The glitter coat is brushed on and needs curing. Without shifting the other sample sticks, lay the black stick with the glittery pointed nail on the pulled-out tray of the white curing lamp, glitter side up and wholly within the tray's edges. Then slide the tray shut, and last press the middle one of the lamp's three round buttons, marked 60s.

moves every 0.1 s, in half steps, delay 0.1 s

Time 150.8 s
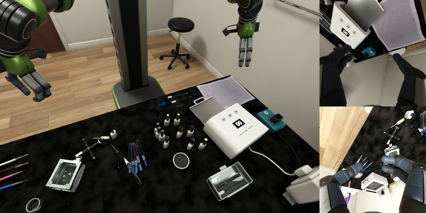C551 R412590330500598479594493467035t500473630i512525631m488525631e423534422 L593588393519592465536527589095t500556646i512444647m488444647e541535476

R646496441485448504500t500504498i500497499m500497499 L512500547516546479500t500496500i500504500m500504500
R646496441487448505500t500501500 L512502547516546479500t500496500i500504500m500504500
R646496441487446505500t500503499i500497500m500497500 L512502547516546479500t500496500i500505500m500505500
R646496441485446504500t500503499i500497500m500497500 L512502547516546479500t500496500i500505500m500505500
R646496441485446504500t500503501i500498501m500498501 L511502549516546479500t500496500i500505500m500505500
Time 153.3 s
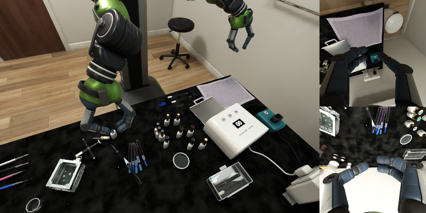C551 R476589302516592465588502547016t500483629i512516631m488516631e449514407 L600590420528592473595477520024t500520646i512479647m488479647e527548508

Lt500494500i500506500m500506500
R498498505 Lt500494500i500506500m500506500
Lt500494500i500506500m500506500
Lt500494500i500506500m500506500
Lt500494500i500506500m500506500
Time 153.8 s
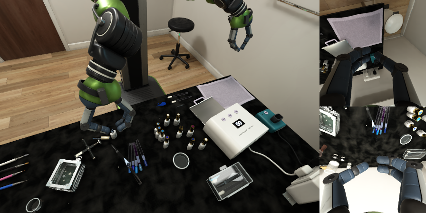C551 R476589302516592465588502547016t500483629i512516631m488516631e449514407 L600590420528592473595477520006t500511646i512488647m488488647e527548508

L499496502i500506500m500506500
Lt500497499i500503499m500503499
Re500506500 Lt500494497i500505498m500505498e502506495
Lt500495498
R498496504e499522502 Lt500495498i500504499m500504499e502516495
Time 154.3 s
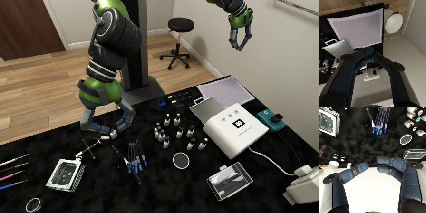C551 R476589302516592465588502547016t500483629i512516631m488516631e449515407 L600589420528592473595477520000t500505645i512494646m488494646e527548508

Re499524502 Lt500498499i500502499m500502499e502520495
Re498530504 Le503524493
Re498532504 Le503526493
R499496502e498534504 Le504530491
Re499538502 Le504532491
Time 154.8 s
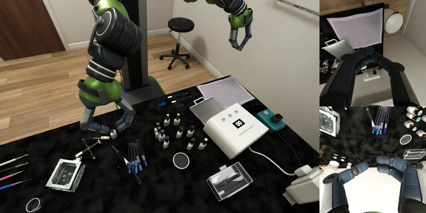C551 R476589302516592465588502547016t500483629i512516631m488516631e449520409 L600589420528592473595477520000t500504645i512495646m488495646e527552508

Re499540502 Le504536491
Re499544502 Le505538489
Re499546502 Le506542487
R499496502e500548500 Le506544487
Re500550500 Le507546485
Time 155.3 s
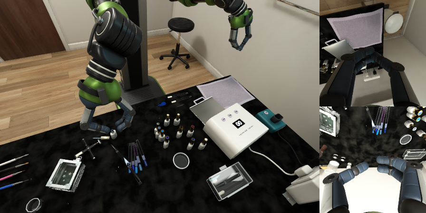C551 R476589302516592465588502547016t500483629i512516631m488516631e448529410 L600589420528592473595477520000t500504645i512495646m488495646e528559507

Re501550498 L499496502e507548484
Re501552498 Le510550483
Re502552496 Le511552481
Re502552495 Le512554479
Re502552495 Le513554477
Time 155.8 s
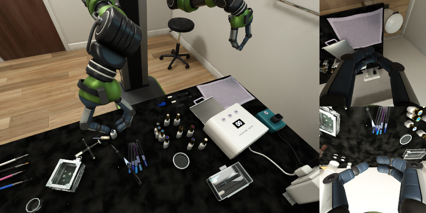C551 R476589302516592464588502547016t500483629i512516631m488516631e448539410 L600589420528592473595477520000t500504645i512495646m488495646e529568504

Re503552493 Le513554475
Re503552493 Le514554474
Re504550491 Le514554474
Re504548491 Le515554472
Re505548489 Le516552470
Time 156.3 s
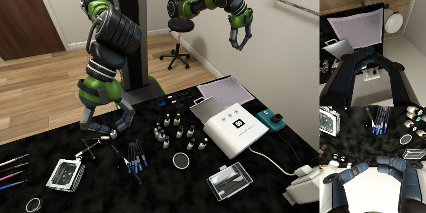C551 R476589302516592464588502547016t500483629i512516631m488516631e448550409 L600589420528592473595477520000t500504645i512495646m488495646e531579501

Re505546489 Le516552470
Re506546487 Le517550468
Re506544487 Le518550466
Re507544485 Le518550466
Re507542485 Le518548464
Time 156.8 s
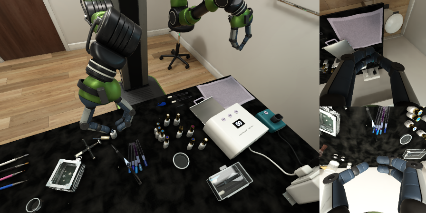C551 R476589302516592464588502547016t500483629i512516631m488516631e449559408 L600589420528592473595477520000t500504645i512495646m488495646e534589496

Re507542485 Le518546464
Re507540485 Le518544464
Re507538485 Le519544463
Re507538484 Le519542463
Re507536484 Le520542461
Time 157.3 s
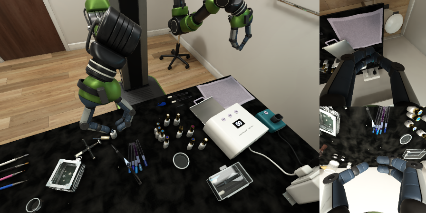C551 R476588302516592464588502547016t500483629i512516631m488516631e450567405 L600589420528592473595477520000t500504645i512495646m488495646e537598490

Re507536484 Le520540461
Re507534484 Le520540461
Re507534484 Le520538461
Re507532484 L499500502e520536461
Re507532484 Le521534459
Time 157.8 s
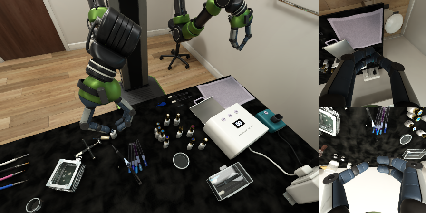C551 R476589302516592464588502547016t500483629i512516631m488516631e451575402 L600589420528592473595477520000t500504645i512495646m488495646e541606483

Re507530484 Le521534459
Re507528484 Le519530463
R499500502e506524487 Le518526466
Re506520487 Le515520472
Re505518489 Le513518475
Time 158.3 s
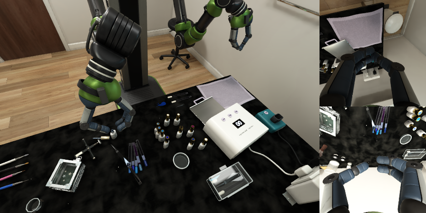C551 R476588302516592464588502547016t500483629i512516631m488516631e452580399 L600589420528592473595477520000t500504645i512495646m488495646e544612476

Re504514491 Le511516476
Re504512491 Le509514480
Re503512493 L499500502e508512482
Le507510485
hold
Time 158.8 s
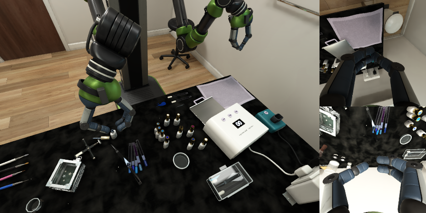C551 R476589302516592465588502547016t500483629i512516631m488516631e453584398 L600589420528592473595477520000t500504645i512495646m488495646e547615471

Re502506496 Le506508492
L499500502
hold
hold
hold
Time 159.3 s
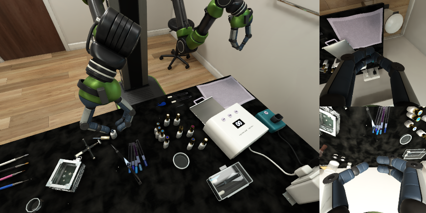C551 R476589302516592465588502547016t500483629i512516631m488516631e454585397 L600589420528592473595477520000t500504645i512495646m488495646e548616470

R498502504
R499508502e500508500 L499508502e501508498
R499520502e500522500 L499520502e501522498
R499536502e501538498 L499538502e501538498
R499554502e500552500 L499554502e499554502
R499568502e499564502 L499568502e495564506
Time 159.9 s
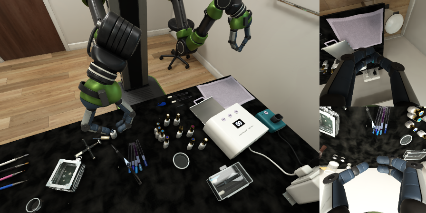C551 R476591302516592464588502547016t500483629i512516631m488516631e454587397 L600592420528592473595477520000t500504645i512495646m488495646e548619470

R499572502e498566504 L499572502e495568506
R499568502e499564502 L499568502e498566505
R499562502e500562500 L499562502e499562502
R499560502e500560500 L499560502e500562500
R499558502e500560500 L499558502e501560498
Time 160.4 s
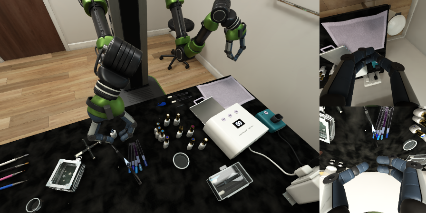C551 R476604302516592465588502547016t500483629i512516631m488516631e453599397 L600605420528592473595477520000t500504645i512495646m488495646e547631471

R499558502e500560500 L499558502e501560498
R499558502e500560500 L499560502e501560498
R499560502e500560500 L499562502e500562500
R499556502e501558498 L499556502e501560498
R499544502e502552496 L499546502e504552491
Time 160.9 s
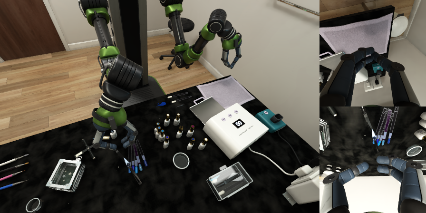C551 R476616302516592465588502547016t500483629i512516631m488516631e453611397 L600616420528592473595477520000t500504645i512495646m488495646e547643471

R497528501 L497528501
hold
hold
hold
hold
